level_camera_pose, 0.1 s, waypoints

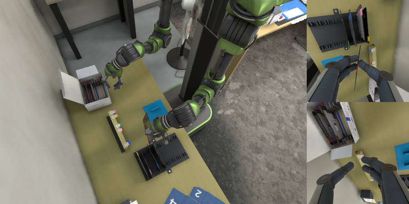R -225 944 585, -22 95 -24, 96 25 12, 17, tips 0 -18 145, 12 17 147, -12 17 147. L 0 939 309, -28 96 -2, -94 -28 -19, 0, tips 0 7 144, 12 -6 146, -12 -7 146. Base. Camera 1963, 0 89 46, 100 0 0
R444736396478595476596525512017t500500500i500500500m500500500 L500735327472596498406472481000t500500500i500500500m500500500 B500500500

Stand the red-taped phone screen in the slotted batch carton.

R462730386460585466591540495017i500501499 L486731341457590488410457502001t500482490i500515492m500517491 B500501500
